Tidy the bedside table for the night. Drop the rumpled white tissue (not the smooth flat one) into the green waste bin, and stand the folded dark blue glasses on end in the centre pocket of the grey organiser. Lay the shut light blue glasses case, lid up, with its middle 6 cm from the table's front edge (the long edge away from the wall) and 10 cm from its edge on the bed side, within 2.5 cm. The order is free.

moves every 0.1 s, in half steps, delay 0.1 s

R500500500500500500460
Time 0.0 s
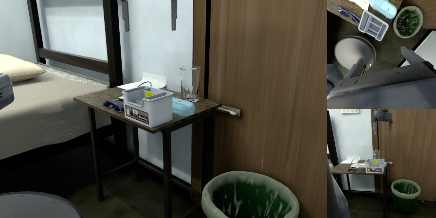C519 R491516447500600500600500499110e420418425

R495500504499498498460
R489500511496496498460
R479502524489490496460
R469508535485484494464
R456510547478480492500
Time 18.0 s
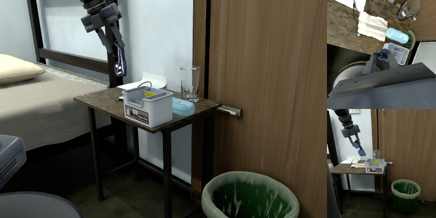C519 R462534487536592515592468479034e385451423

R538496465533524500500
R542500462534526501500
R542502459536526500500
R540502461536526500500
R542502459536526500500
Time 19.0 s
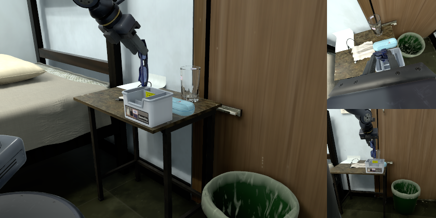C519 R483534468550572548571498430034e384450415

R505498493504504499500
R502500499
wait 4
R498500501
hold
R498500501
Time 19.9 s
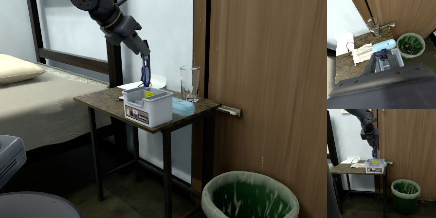C519 R484534467551571549569499428034e384450415

hold
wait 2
R500508503
R501520504
R502534506
R503544508
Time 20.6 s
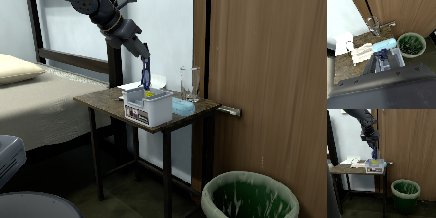C519 R484537468551571549569499428034e385451415

R502550506
R502552503
R501554502
R500554500
R500546500
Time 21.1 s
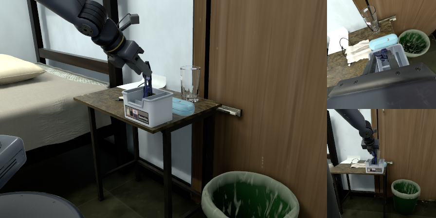C519 R485551469551571548569499428034e394452418

R500536500501500502500
R500522500
R500514500500500500526
R499508498
hold
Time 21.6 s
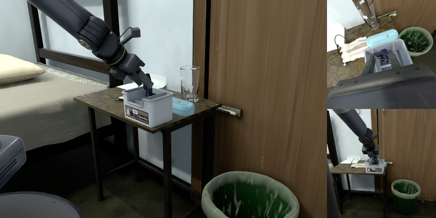C519 R485558469551571549569500428045e401454421

hold
hold
hold
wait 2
R499490498500500500505
R495476497
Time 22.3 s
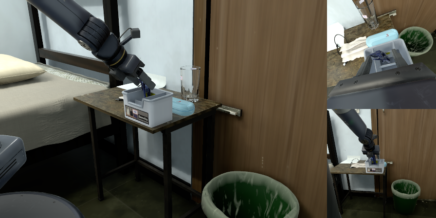C519 R485558469551571549569500428060e401454421

R491456492
R490440490500502500511
R496430495501510504500
R504432502501518512500
R515452509501528517500
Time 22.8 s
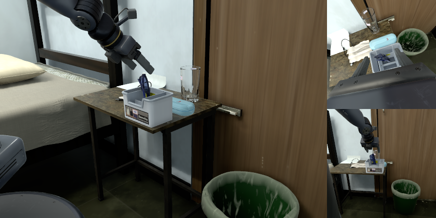C519 R483544467552572547565502424076e390451417

R527476515499536521500
R534490521500538523500
R533494522502538522500
R530496522502538522500
R530498522502538522500
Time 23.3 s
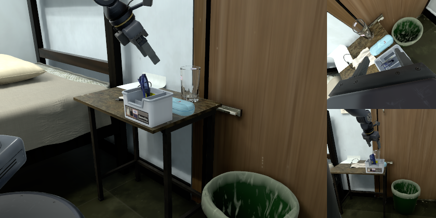C519 R491538472549582530536512408076e393452420

R529502521500538520500
R526504520500538520500
R523508520502538522500
R522514518502538522500
R519518518502536522500
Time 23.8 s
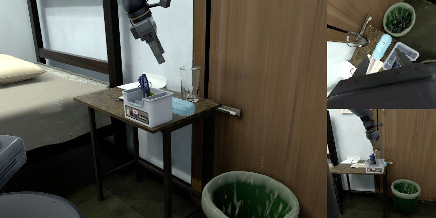C519 R498540478539591514499516401076e405457428

R519520518502536522500
R518524516502538522500
R515528516502538522500
R512532516500536520500
R511536514499536521500
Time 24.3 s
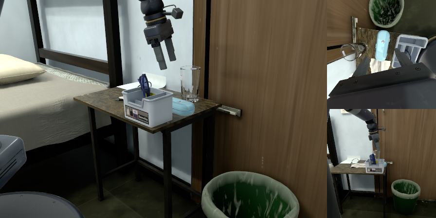C519 R503546483523597504461513409076e418465437

R510538513502536522500
R510536513502536522500
R508532514501532517500
R507528512501526514500
R503518508501518512500
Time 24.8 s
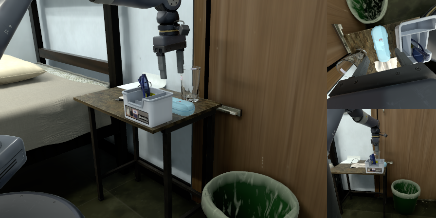C519 R506556486505600500433503426076e431477444

R502510503501512507500
R501504502
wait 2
R499498498500500500500
hold
R500502500
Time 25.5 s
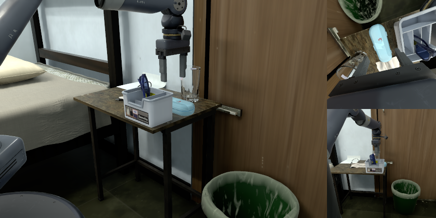C519 R506559487500600500427500432076e435482446

R501512502
R501528502500498500500
R501548502
R501562502500498500500
R500566500
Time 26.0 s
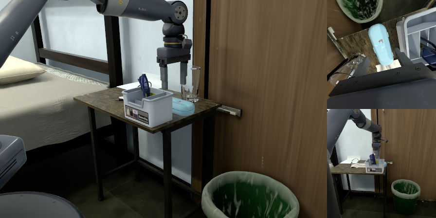C519 R507567488500600500428499431076e437484446

R500560500
R499548498
R499538498
R500526500
R500514500
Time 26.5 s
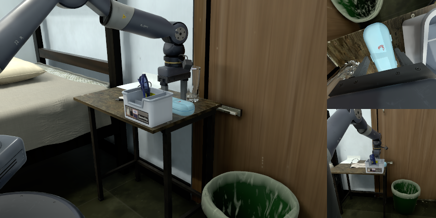C519 R507581488500600500428499431076e440489448

R497506500
hold
hold
R500498500500498500495
hold
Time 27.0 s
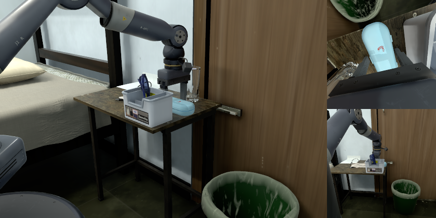C519 R507582488500600500428499430076e440490449

R500498500500500500495
R499498498502500499495
R499498498502500499495
R499498498500500500495
hold
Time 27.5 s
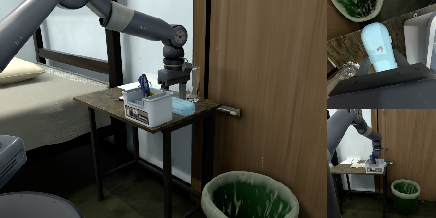C519 R507582488500600500429500430065e440489448

R500498500500500500495
R500494500
R498484501
R497468500
R499448498
R500434500
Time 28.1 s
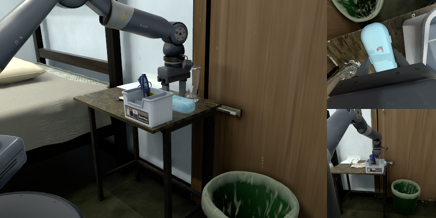C519 R507579488500600500429500430065e439488448

R500428500
R499438498
R499458498
R500476500
hold
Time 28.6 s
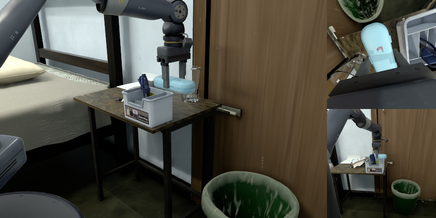C519 R507564488500600500429500430065e436484446

hold
hold
hold
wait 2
R490492503500496500500
R476484509500490500500
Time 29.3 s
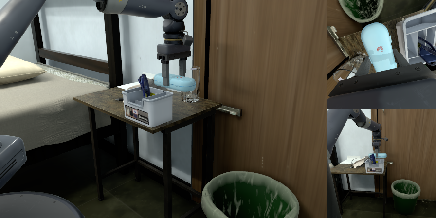C519 R507562488500600500429500430065e436483446

R456472515500478500500
R439464520500468500500
R424452527500460500500
R417448530500454500500
R418454529500446500500
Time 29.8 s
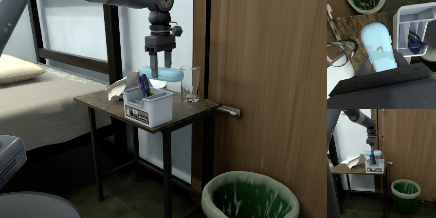C519 R494555492500600500447500415065e426474446

R424464527498440501500
R436474522498438501500
R448482518501438502500
R454490516501436502500
R457492513500436500500
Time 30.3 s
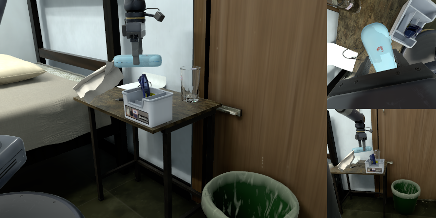C519 R475546499500600500500500400065e414466445

R459496512500438500500
R461496512500438500500
R464498513500436500500
R466498512500436500500
R466502512498438501500
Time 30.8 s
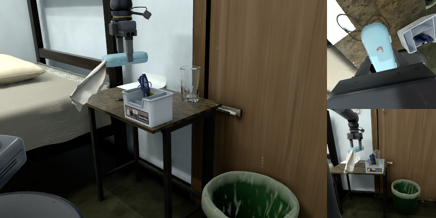C519 R464545503501600500557500418065e407463444

R464504513500438500500
R464506513500438500500
R466506514500436500500
R466510514500436500500
R467512516501436502500
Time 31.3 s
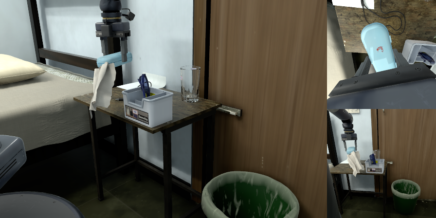C519 R455546506500600500594499465065e403461445

R468516518501438502500
R466520519500436500500
R466522519500436500500
R465526520500436500500
R465532523500436500500
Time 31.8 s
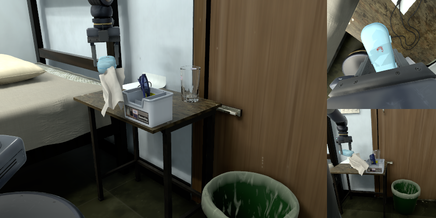C519 R446551511500600500597500524065e400461447

R463540527500440500500
R459560529500452500500
R461580531500466500500
R470584526500482500500
R480578520
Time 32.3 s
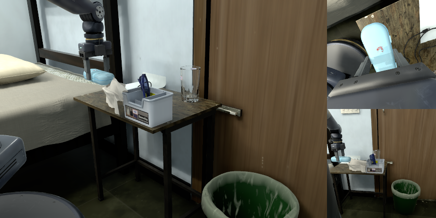C519 R435566519500600500574500567065e400465455

R490560510
R497540502
R499524498
R500516500502500499513
hold
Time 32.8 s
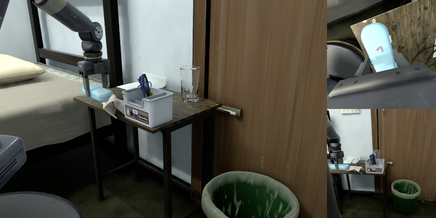C519 R433581522500600500572500569065e402471462

hold
hold
hold
hold
hold
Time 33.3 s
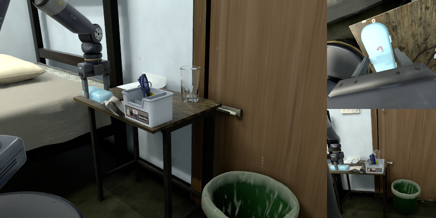C519 R433582522501600500572500569078e402471463

hold
hold
R500500497
R500498497
R500498497
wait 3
R502490499497500500500
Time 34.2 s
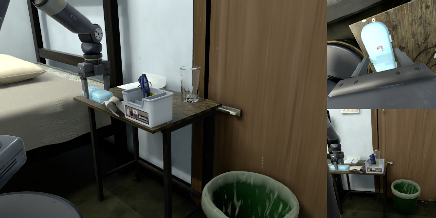C519 R433582521501600500572499569078e402471462

R502480499495500497500
R502466496490500490500
R505454493486500486495
R515448483480498480500
R526450472477498477494
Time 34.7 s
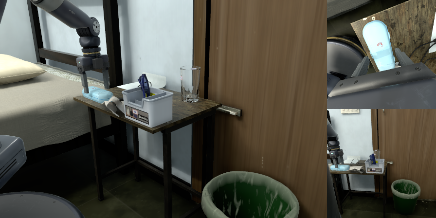C519 R433575521507600493572500569076e399469462

R539468456476500476500
R549484446477500477500
R550494448478498479500
R544496455482498484500
R528500468489500489500
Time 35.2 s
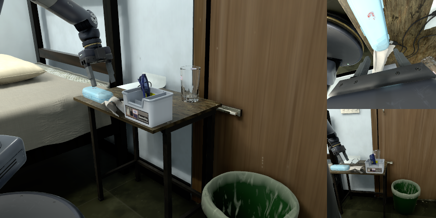C519 R444568510527592473571499570070e398468461

R517500479492500493500
R508498491496500495500
hold
hold
R502508496500500500508
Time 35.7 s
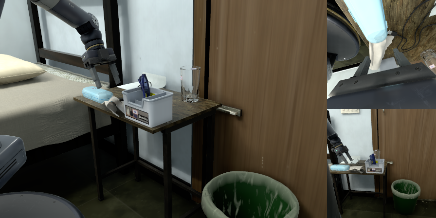C519 R449568505533588467571500570070e399468461

R504518492
R507534487
R508546484
R507548489
R505542493
